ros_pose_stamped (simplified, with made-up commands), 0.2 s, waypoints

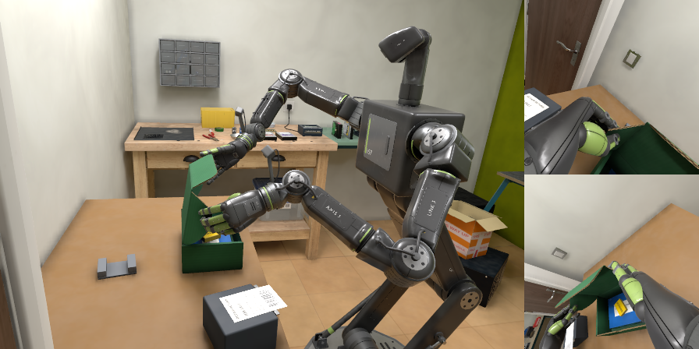R 563 -55 217, 9 98 -20, 91 -16 -37, 29, tips 56 104 74, 26 143 96, 4 153 102, -18 145 97, -40 123 85. L 632 188 178, 73 -53 -43, -59 -81 1, 0, tips 15 -38 124, 22 -51 126, 4 -54 125, -12 -58 121, -28 -49 110. Base. Camera 680 984 547, -21 -93 -32, -98 20 5
right_pose: {position: {x: 0.5629, y: -0.0551, z: 0.2172}, orientation: {x: -0.663, y: -0.402, z: -0.373, w: 0.509}}
right_gripper: {position: 0.0294}
right_thumb: {thumb_x: 0.0560, thumb_y: 0.1040, thumb_z: 0.0741}
right_index: {index_x: 0.0264, index_y: 0.1435, index_z: 0.0964}
right_middle: {middle_x: 0.0041, middle_y: 0.1533, middle_z: 0.1020}
right_ring: {ring_x: -0.0182, ring_y: 0.1455, ring_z: 0.0968}
right_little: {little_x: -0.0400, little_y: 0.1228, little_z: 0.0852}
left_pose: {position: {x: 0.6325, y: 0.1884, z: 0.1778}, orientation: {x: 0.805, y: -0.259, z: 0.506, w: 0.167}}
left_gripper: {position: 0.0000}
left_thumb: {thumb_x: 0.0149, thumb_y: -0.0382, thumb_z: 0.1237}
left_index: {index_x: 0.0219, index_y: -0.0510, index_z: 0.1258}
left_middle: {middle_x: 0.0040, middle_y: -0.0541, middle_z: 0.1251}
left_ring: {ring_x: -0.0120, ring_y: -0.0577, ring_z: 0.1211}
left_little: {little_x: -0.0277, little_y: -0.0487, little_z: 0.1095}
base: {forward: 0.0000, left: 0.0000, turn_left: 0.000}

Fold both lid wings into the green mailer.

right_pose: {position: {x: 0.5577, y: -0.0418, z: 0.2180}, orientation: {x: -0.672, y: -0.388, z: -0.384, w: 0.501}}
right_gripper: {position: 0.0302}
right_thumb: {thumb_x: 0.0557, thumb_y: 0.1038, thumb_z: 0.0744}
right_middle: {middle_x: 0.0042, middle_y: 0.1530, middle_z: 0.1024}
right_ring: {ring_x: -0.0183, ring_y: 0.1431, ring_z: 0.0998}
right_little: {little_x: -0.0397, little_y: 0.1221, little_z: 0.0861}
left_pose: {position: {x: 0.6287, y: 0.1779, z: 0.1789}, orientation: {x: 0.813, y: -0.234, z: 0.511, w: 0.152}}
left_thumb: {thumb_x: 0.0164, thumb_y: -0.0465, thumb_z: 0.1210}
left_index: {index_x: 0.0207, index_y: -0.0428, index_z: 0.1228}
left_middle: {middle_x: 0.0042, middle_y: -0.0503, middle_z: 0.1234}
left_ring: {ring_x: -0.0120, ring_y: -0.0574, ring_z: 0.1209}
left_little: {little_x: -0.0278, little_y: -0.0486, little_z: 0.1095}
base: {forward: 0.0004, left: -0.0005, turn_left: 0.000}
